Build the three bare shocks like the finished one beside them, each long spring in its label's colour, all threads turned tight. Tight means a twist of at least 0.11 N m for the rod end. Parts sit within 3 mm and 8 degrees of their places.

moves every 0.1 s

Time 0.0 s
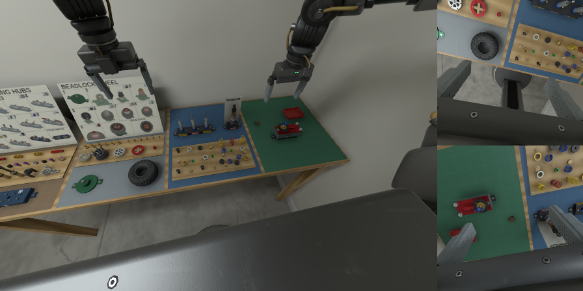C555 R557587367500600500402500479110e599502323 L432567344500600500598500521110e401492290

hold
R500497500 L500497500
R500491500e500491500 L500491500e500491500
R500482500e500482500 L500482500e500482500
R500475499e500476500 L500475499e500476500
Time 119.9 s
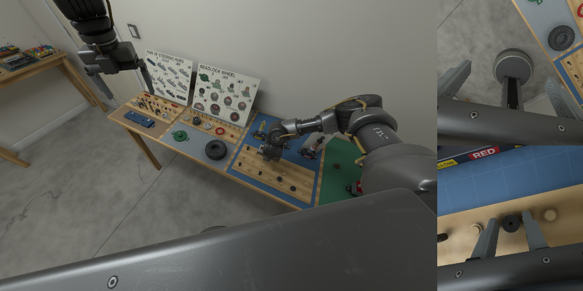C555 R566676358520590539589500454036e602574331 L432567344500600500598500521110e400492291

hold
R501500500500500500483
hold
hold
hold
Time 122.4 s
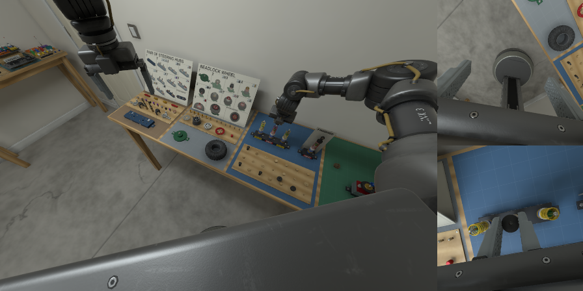C555 R578643390520590539589500454025e608551332 L432567344500600500598500521110e400492291

R498509500
R499510500
R500511500
R500511500
R500507500
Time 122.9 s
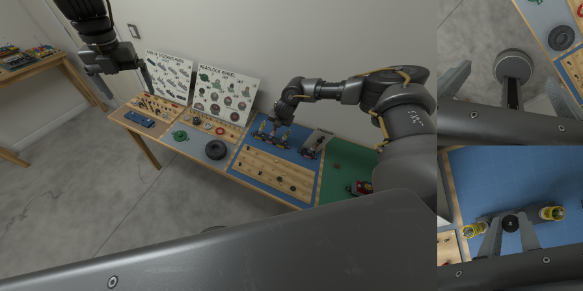C555 R578647390520590539589500454025e607554332 L432567344500600500598500521110e400492291

R500503500
hold
hold
R500500500500500500511
hold
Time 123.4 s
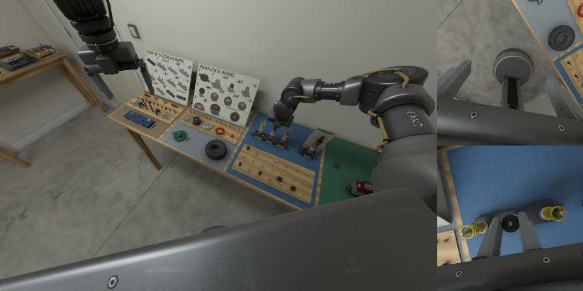C555 R578648390520590539589500454033e607555332 L432567344500600500598500521110e400492291

hold
hold
R496498491
R489495475
R488496460
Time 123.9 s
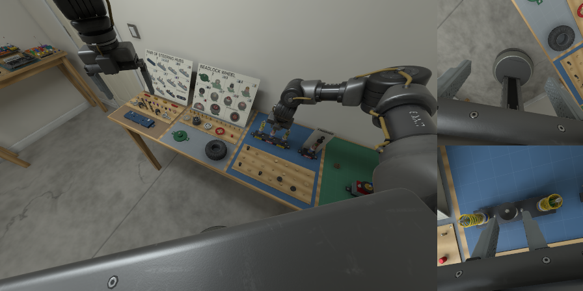C555 R576648386520590539589500454036e608554332 L432567344500600500598500521110e400492290

R495501450
R505508446e516503489
R511513445e519504488
R514516447
R514517446
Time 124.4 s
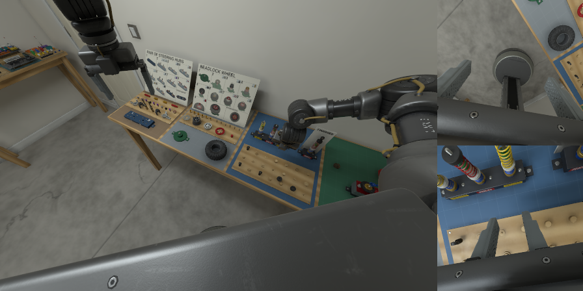C555 R579653357520590539589500454036e616557326 L432567344500600500598500521110e400492291

R514516447
R513515446
R513515447
R514515446e509516489
R514515448e507516490
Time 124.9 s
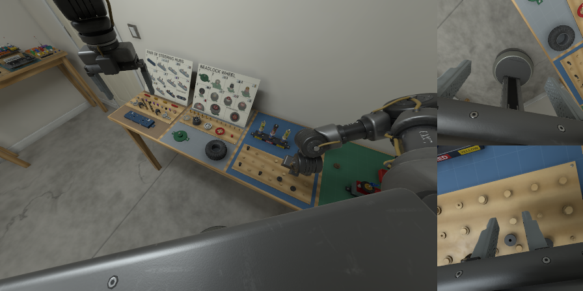C555 R586660332520590539589500454036e623565320 L432567344500600500598500521110e400492291

R513514451e504518491
R511513457e502518493
R509510466
R505506478
hold
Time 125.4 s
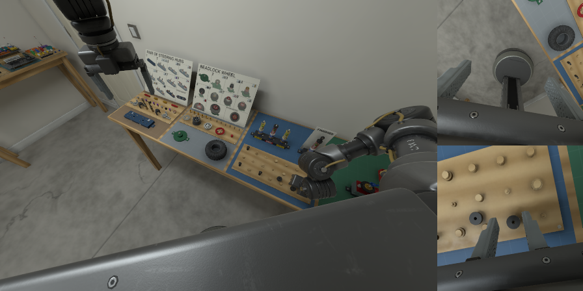C555 R591665312520590539589500454036e624573317 L432567344500600500598500521110e400492291

R500501498
hold
hold
R499514499e520508478
R499526499e533513460
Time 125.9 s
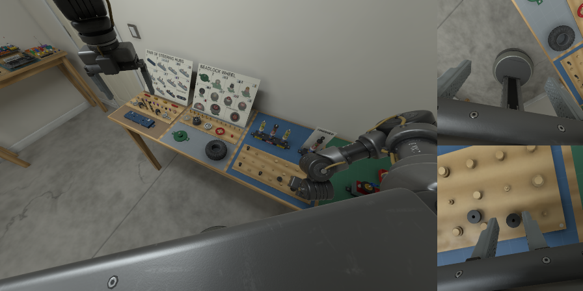C555 R591669311520590538589500454036e626574314 L432568344500600500598500521110e401492290

R502527499e531511459
R501520501
R499510501
hold
R497499501
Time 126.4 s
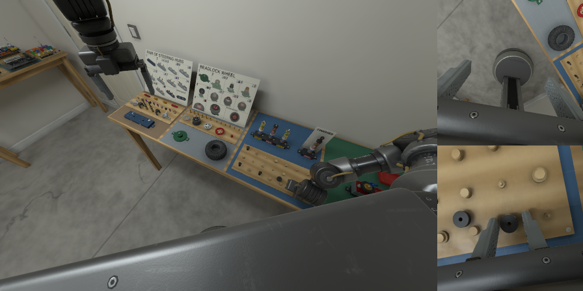C555 R591677312520590539589500454036e634578303 L432568344500600500598500521110e400492291

hold
hold
R500500499500500501484
hold
R500500500500500500500
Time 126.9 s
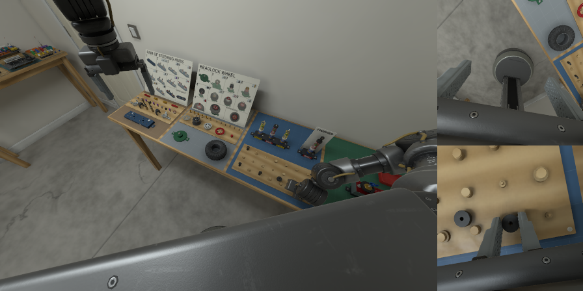C555 R591677312520590539589501454025e635577302 L432567344500600500598500521110e400492291

hold
R499497501
R499485506
R500472514500500500490
R504469529
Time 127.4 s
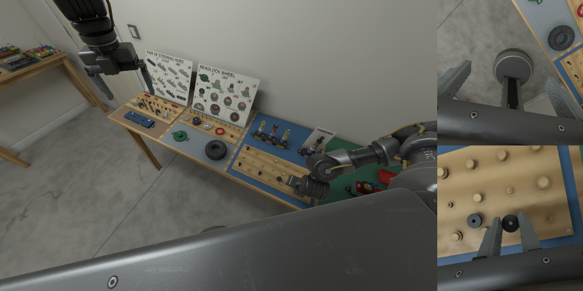C555 R590669315519590539589501454025e632575307 L432567344500600500598500521110e400492291

R505472544e496473515
R504475551e500473510
R503475551e500476507
R503474552e501478505
R503474552e500481505
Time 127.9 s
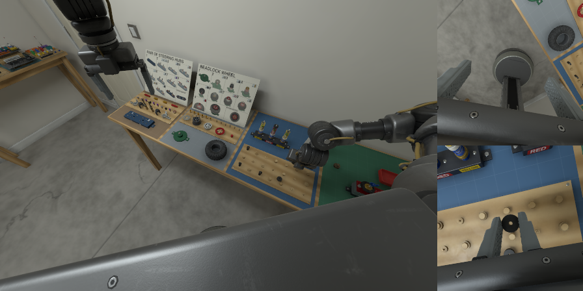C555 R592656341520590538589500454025e632562311 L432567344500600500598500521110e400492291

R503474552e496483506
R502475551e495485508
R502475551e493485510
R503476551e490488511
R503482549e489489513
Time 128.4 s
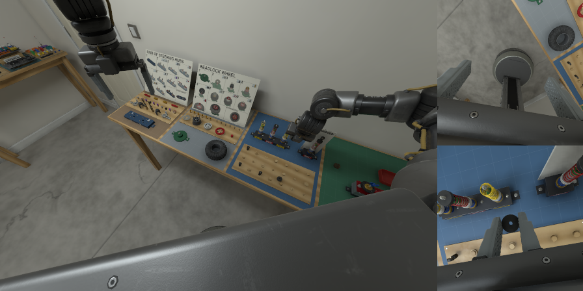C555 R593643368520590538589500454025e629554316 L432567344500600500598500521110e400492291

R502488547
R501494538
R501499526
R501501513
hold
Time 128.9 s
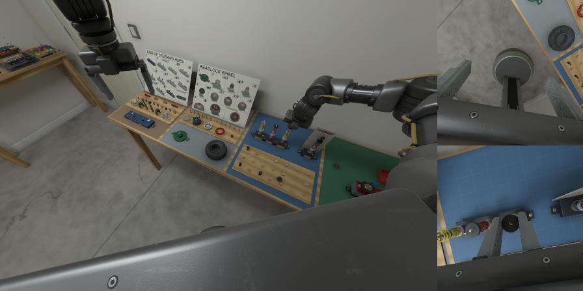C555 R594642382520590538589500454025e623553321 L432568344500600500598500521110e400492290

R500500500501500500500
hold
hold
R500503500
R499507500
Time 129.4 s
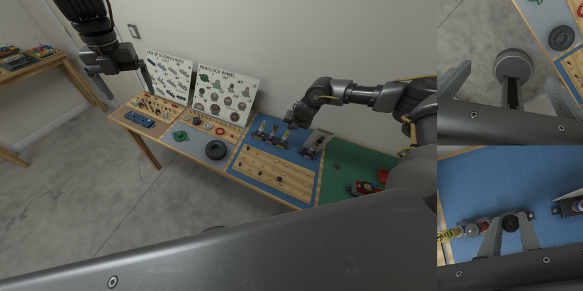C555 R594643382520590539589500454025e623553321 L432568344500600500598500521110e400492291

R499509500
R499510500
R500511499
R500512500
R500508500
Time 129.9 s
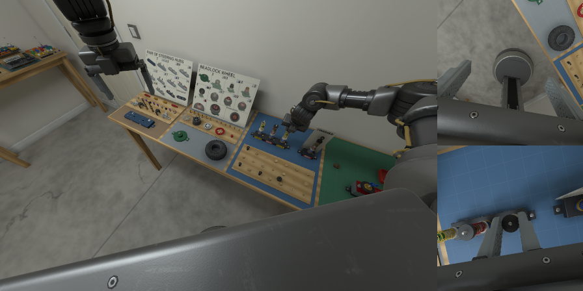C555 R594648382520590539589500454025e622556322 L432568344500600500598500521110e400492291

hold
hold
hold
R500500500500500500511
hold
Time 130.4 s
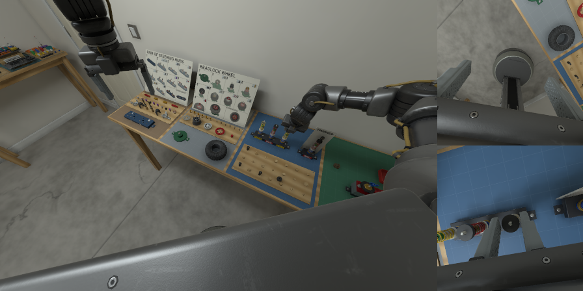C555 R594649382520590539589500454030e622557322 L432568344500600500598500521110e400492291

hold
hold
R499499498
R492497485
R485495468
R481501454500498500500
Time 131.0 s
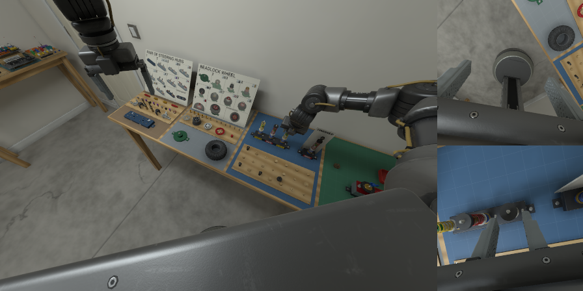C555 R591648378520590539589500454036e623556321 L432568344500600500598500521110e400492290

R483509448500497500500
R485518445499497500500e501509497
R487522446499497500500
R487523447500497500500
R487523447500497500500
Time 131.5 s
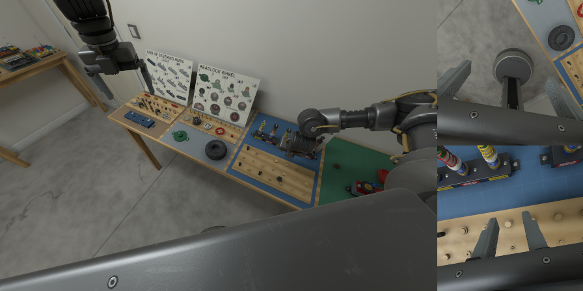C555 R583656349518590540591500459036e624562319 L432567344500600500598500521110e400492291

R487522448500496500500
R488521450
R490517460499498500500e480521511
R492513470e478514514
R496508484e484506510
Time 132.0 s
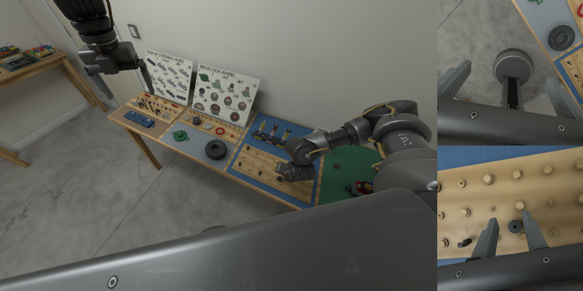C555 R578665326516590540593500463036e616573323 L432567344500600500598500521110e400492291

R498503494500500500500e492502505
Re499500501
hold
R501501500
R500512500
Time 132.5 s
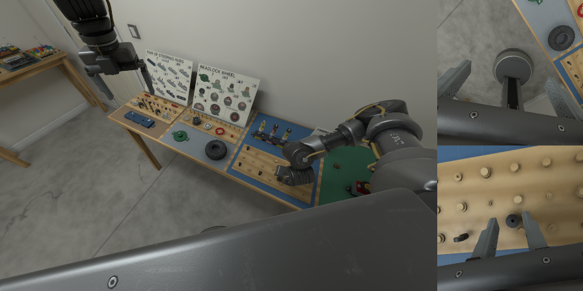C555 R577666325516590540593500463036e614574324 L432567344500600500598500521110e400492291

R500524500
R500527500
R501522500
R500513500
hold
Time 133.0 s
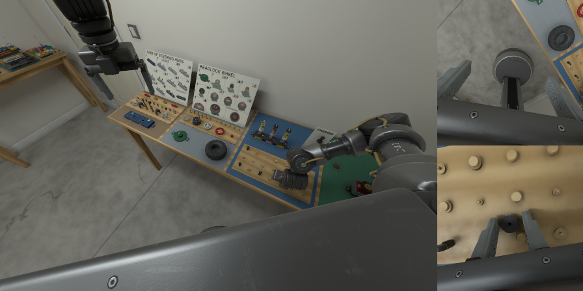C555 R578677325516590540593500463036e619580318 L432567344500600500598500521110e400492291

hold
hold
hold
hold
R500500500500500500484
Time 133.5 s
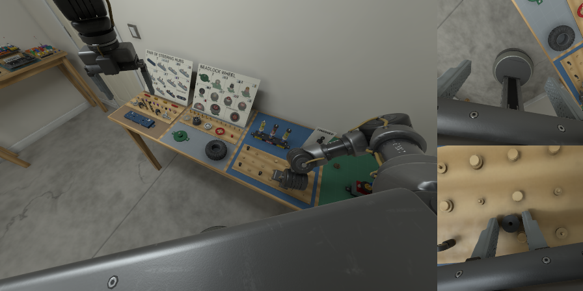C555 R578677325516590540593500463036e619580318 L432567344500600500598500521110e400492291

hold
R500500500
hold
R499494502
R498480506e491488512
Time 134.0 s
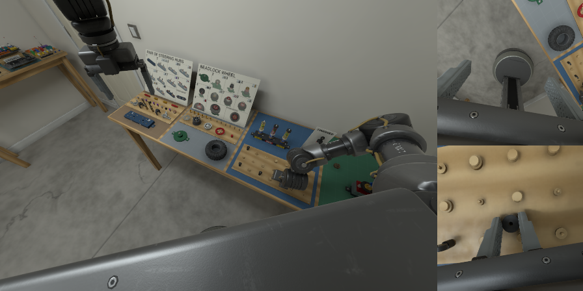C555 R578676325516590540593500463025e619580318 L432567344500600500598500521110e400492291

R496470518500500500490e489479517
R494471533500501499500e490475518
R492475544500502499500
R491477547500503500500
R492478547
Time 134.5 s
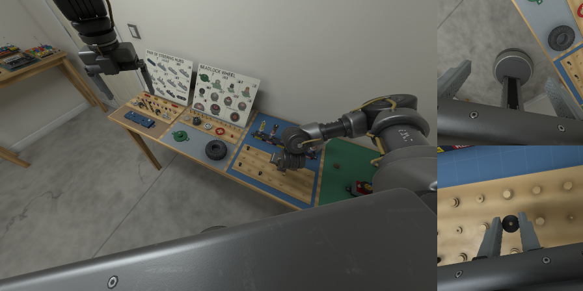C555 R574663342517590540592500461025e615568325 L432568344500600500598500521110e401492291

R492477547500502500500
R491477546500502500500
R490476547501503500500e486482512
R490477548e485481512
R491477548501502500500
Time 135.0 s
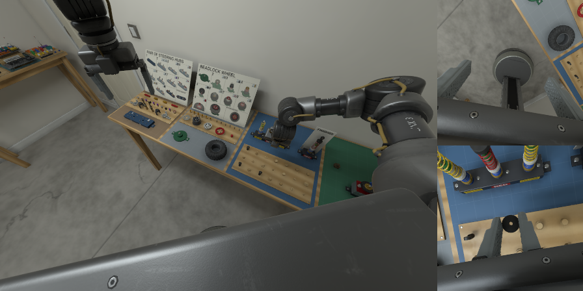C555 R569651366518590540590500457025e609558331 L432567344500600500598500521110e400492291

R491477547500502500500
R491478547500502500500
R491481546500502500500
R492487543
R493493537501501500500
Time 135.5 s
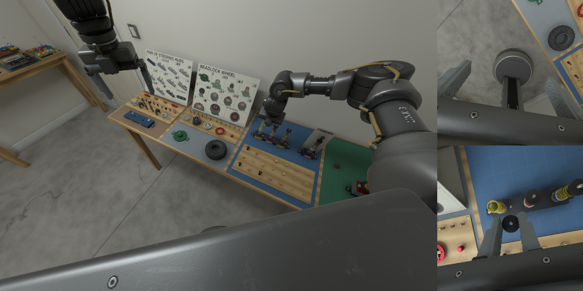C555 R564641390520590538589500454025e599553336 L432567344500600500598500521110e400492291

R494499528
R496501517
R499501508
hold
hold
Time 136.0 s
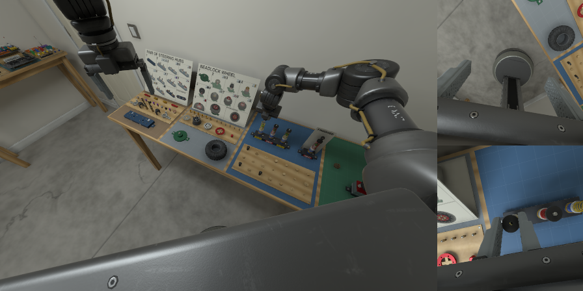C555 R563641398520590539589501454025e594554338 L432567344500600500598500521110e400492290

hold
R499503500
R498507500
R499510500
R500510500
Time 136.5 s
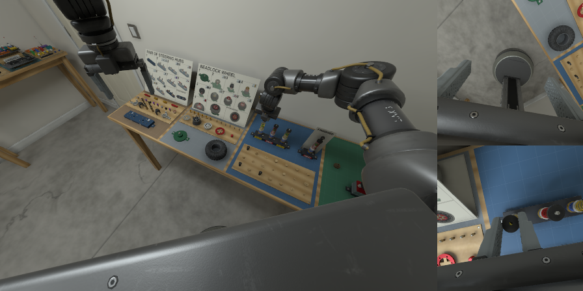C555 R563643398520590539589500454025e593555338 L432567344500600500598500521110e401492291

R500511500
R500511500
R500507500
hold
hold
